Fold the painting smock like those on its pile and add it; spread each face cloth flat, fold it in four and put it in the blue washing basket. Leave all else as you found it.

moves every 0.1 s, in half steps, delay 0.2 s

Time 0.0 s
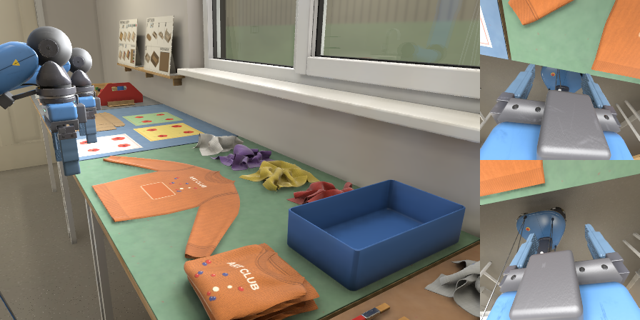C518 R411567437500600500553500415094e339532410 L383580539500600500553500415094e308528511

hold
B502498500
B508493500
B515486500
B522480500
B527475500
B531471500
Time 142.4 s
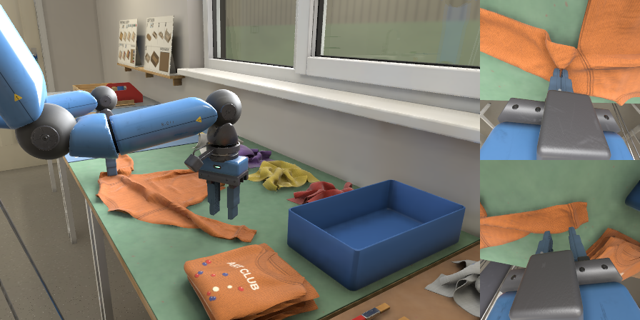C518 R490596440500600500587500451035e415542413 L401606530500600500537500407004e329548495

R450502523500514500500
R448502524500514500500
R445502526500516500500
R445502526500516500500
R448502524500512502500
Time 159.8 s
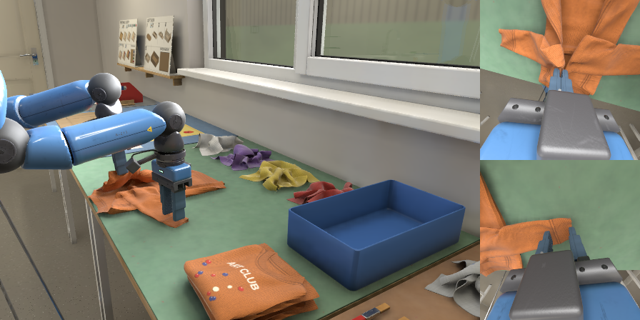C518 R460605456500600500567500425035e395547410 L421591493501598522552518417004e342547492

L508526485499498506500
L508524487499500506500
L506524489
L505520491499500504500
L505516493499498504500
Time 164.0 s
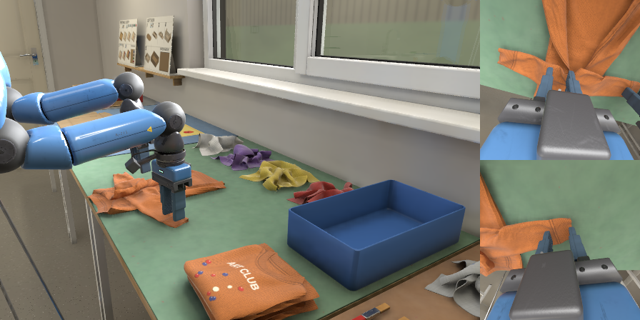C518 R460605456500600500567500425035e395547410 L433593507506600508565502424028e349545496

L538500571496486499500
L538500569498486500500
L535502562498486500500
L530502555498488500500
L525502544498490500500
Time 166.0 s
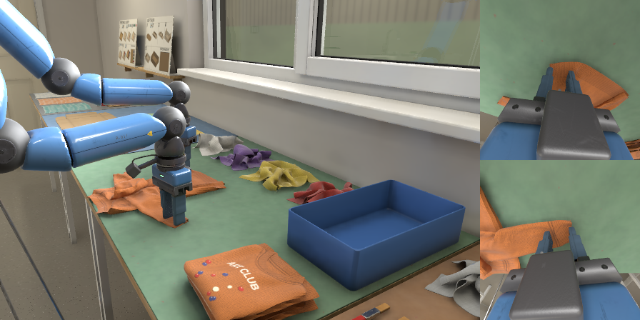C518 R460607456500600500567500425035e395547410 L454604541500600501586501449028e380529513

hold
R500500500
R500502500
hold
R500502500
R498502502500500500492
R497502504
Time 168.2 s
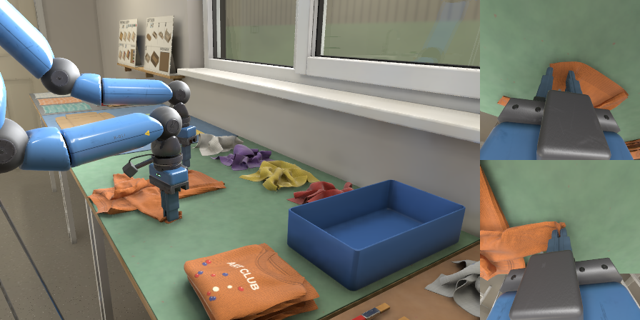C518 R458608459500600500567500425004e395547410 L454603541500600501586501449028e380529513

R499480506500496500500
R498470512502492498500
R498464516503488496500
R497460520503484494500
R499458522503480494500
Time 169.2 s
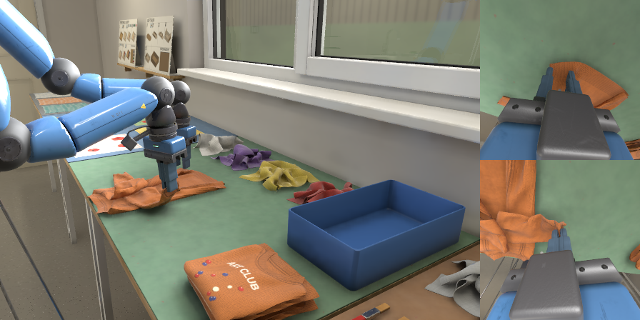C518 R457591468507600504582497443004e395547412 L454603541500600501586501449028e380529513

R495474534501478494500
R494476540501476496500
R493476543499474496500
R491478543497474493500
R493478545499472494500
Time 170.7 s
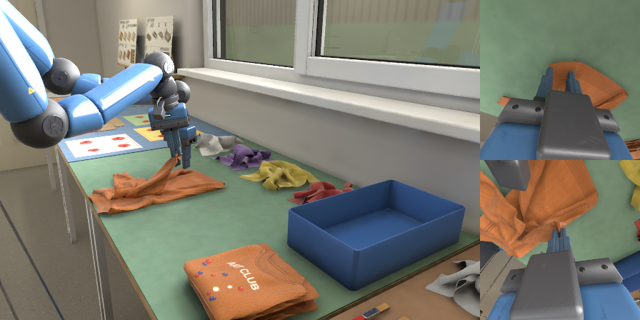C518 R458580498512599508598486517004e404542429 L454603541500600501586501449028e380529513

R517526519494476501500
R518524515494480501500
R516526513495486503500
R515528508495488503500
R515532506497490504500
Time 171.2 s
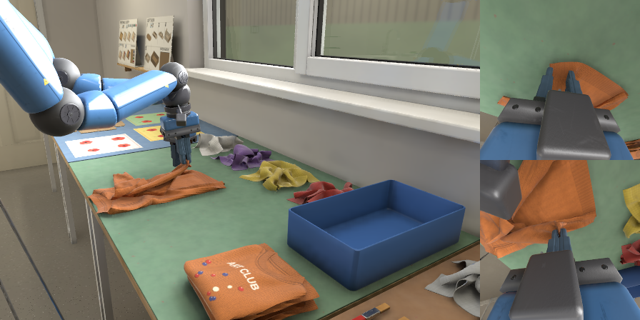C518 R463587503509600504591490540004e410538436 L454603541500600501586501449028e380529513

R513534506497490506500
R513534506497490506500
R514534504497492506500
R512532504497494506500
R510526504497496504500
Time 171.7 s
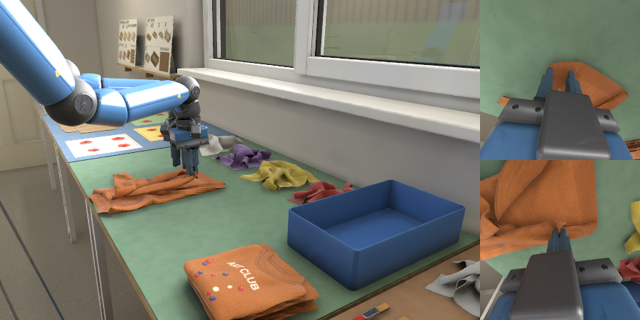C518 R467597505503600501587497549004e415534441 L454603541500600501586501449028e380529513

R506518501498496502500
R504510501
R502506500
R500502500500500500500
hold
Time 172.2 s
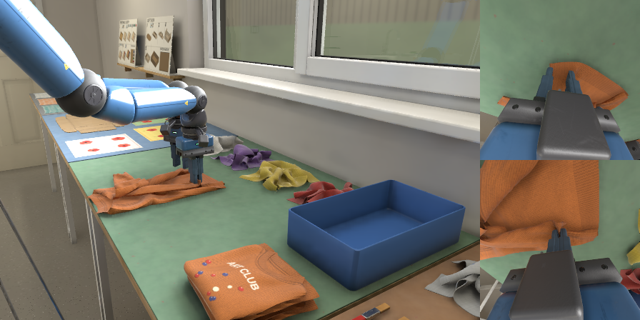C518 R469603506500600499585500552004e419530445 L454603541500600501586501449028e380529513

R500498500
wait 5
R502500500
hold
R500498500
hold
hold
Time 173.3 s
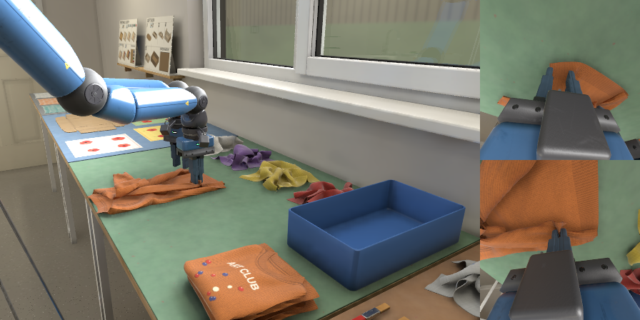C518 R469603506500600499585500552004e420529445 L454603541500600501586501449028e380529513

hold
R500502500500500500506
R502502500500500500515
R502502502
R504504503500500500524
hold
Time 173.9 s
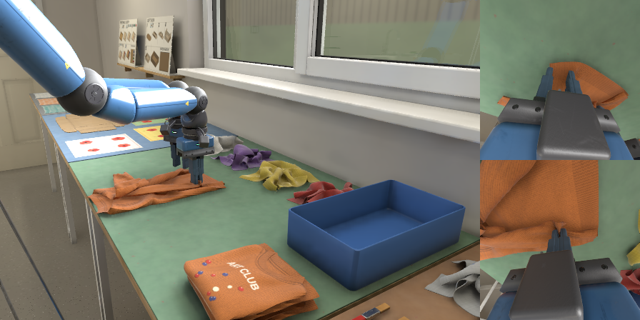C518 R469603506500600499585500552004e420529445 L454603541500600501586501449028e380529513

R502502500
hold
R500498500
R498492498
R498484498502500498500
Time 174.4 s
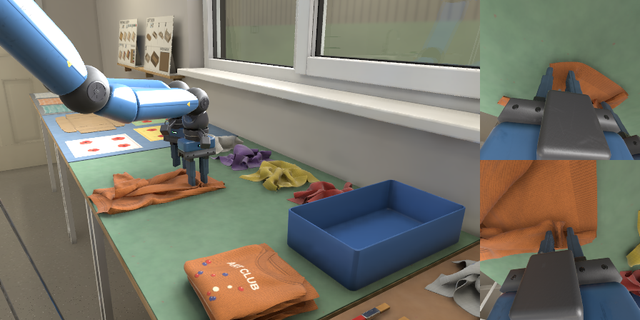C518 R470604507500600499585500552028e420528446 L454603541500600501586501449028e380529513

R499474496505500497500
R501466496505500495500
R499466494505500495500
R499470492505500495500
R496478487505500495500
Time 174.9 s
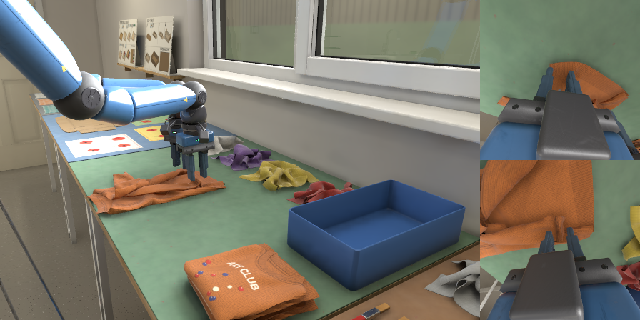C518 R470599506502600502585497552028e418532443 L454603541500600501586501449028e380529513

R493484481505500497503
R485486469507500497500
R478486460508498499505
R469486451510498500500
R466486444512500500500
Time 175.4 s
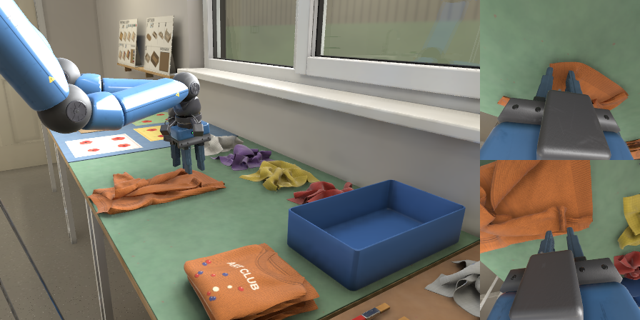C518 R468592501507599507585490552028e412537435 L454603541500600501586501449028e380529513

R463488438512500502500
R461488437512500502503
R459490437512500502500 L500502500
R459490437512498502500 L500504500
R463492442512498502500 L500508498
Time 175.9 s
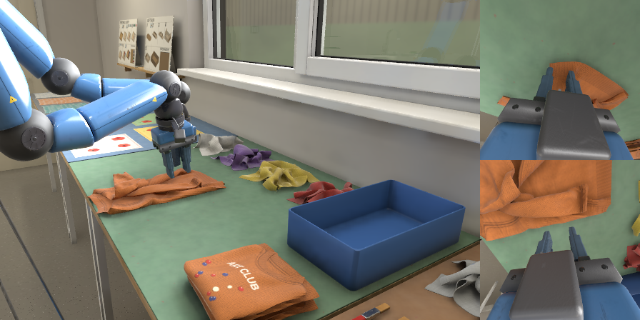C518 R460589487507598517584485551036e400545418 L454603541500600501586501449028e380529513

R466494446510500502503 L500510498
R469494453508500501500 L500510498
R476494460506500501500 L500510498
R482498471504500503500 L500510498
R488500484504500503500 L500506500
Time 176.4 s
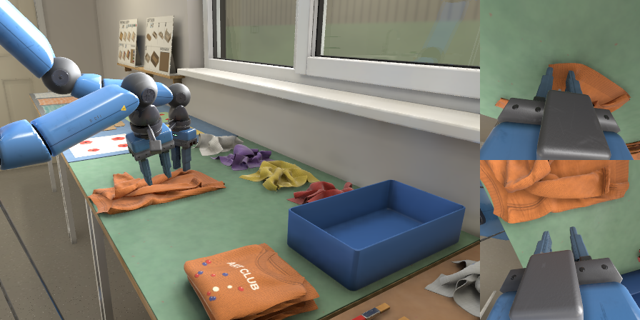C518 R449586470506596529584480550039e385548403 L454606540500600501586501449028e381529513

R495500493502500500500
hold
R500500500
hold
hold
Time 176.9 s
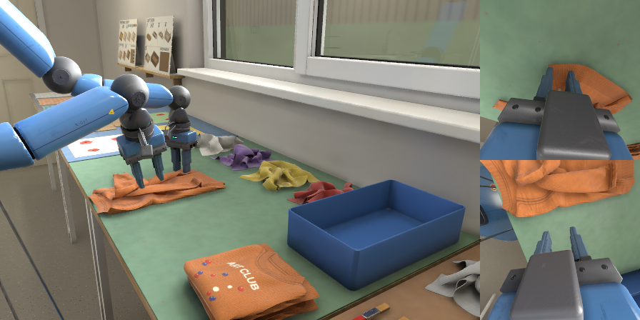C518 R446586465505595531585479549039e381548400 L454607540500600501586501449028e381529513

hold
L500502500
L500504500
hold
L500502500500500500493
L500504500
L502504498500500500490
L502502498500500500490
L502502498500500500492
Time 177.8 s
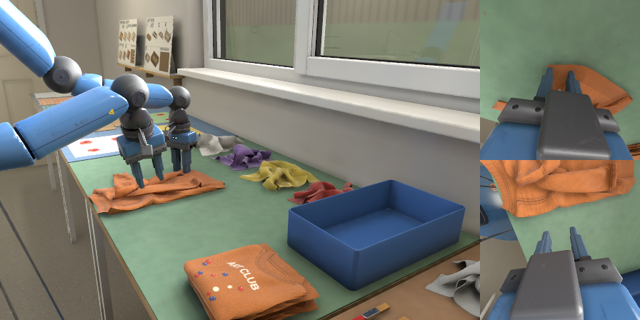C518 R446586465505595531585479549039e381548400 L454607540500600501586500449028e381528513

hold
L502502498500500500497
hold
L502504498500500500495
L502502498
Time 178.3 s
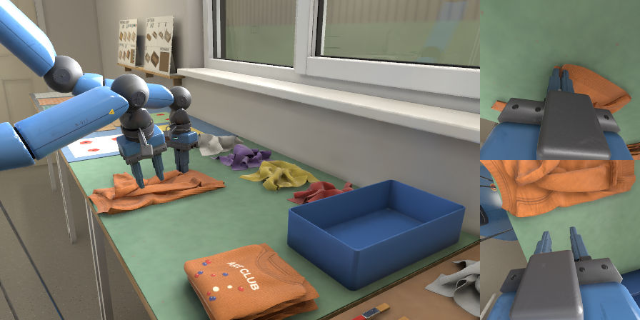C518 R446586465505595531585479549039e381548400 L455608540500600501586500449006e382528513

L502502498
L502504498
hold
hold
L500498500
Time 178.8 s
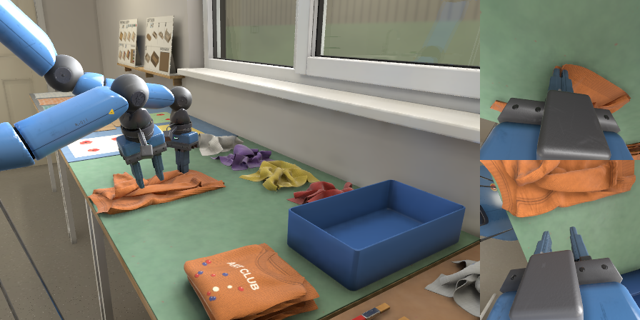C518 R446586465505595531585479549039e381548400 L455608539500600501586500449004e383527514

L502496500
L504492499502502500500
L504486499504504503500
L506482499506506503500
L510476500508510501500
L512476500510512502500
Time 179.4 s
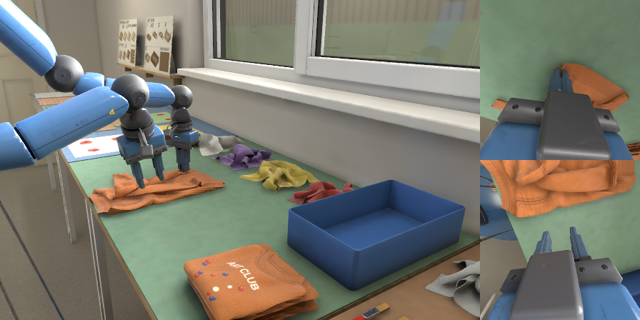C518 R446586465505595531585480549039e381548400 L456606539499600502585502448004e383527513

L512478500512514504500
L514482498512516504500
L515486496512514504500
L513490492514516504500
L514492488515518504500
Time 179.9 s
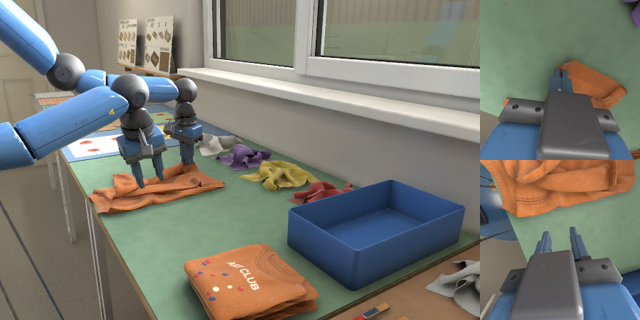C518 R446586465505595531585480549039e381548400 L459600539498599511579509439004e385526511

L517494484515518504500
L519494481517520505500
L520496479517520505500
L519496481517518505500
L514498486515514506500
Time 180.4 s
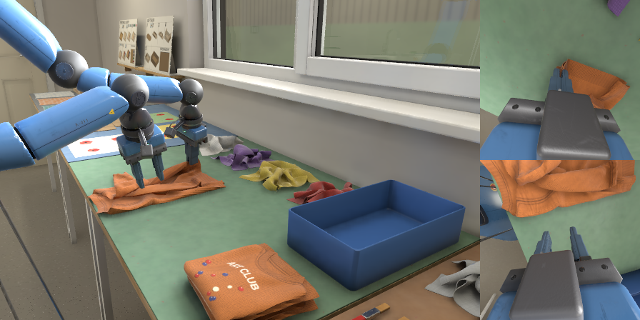C518 R446586465505595531585480549039e381548400 L463598535496596526567522429004e389524506

L510500489511512506500
L507500495510508504500
L502504498510506504500
L502508500508504503500
L502512500508502503500
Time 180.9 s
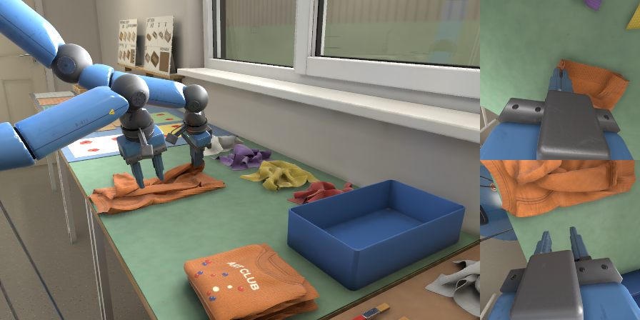C518 R446586465505595531585480549039e381548400 L467598532496592539556534425004e394520501

L500514500506502503500
L502514498506504503500
L502512500
L498508500502500500500e536452500
L496506499502500500500e524464500
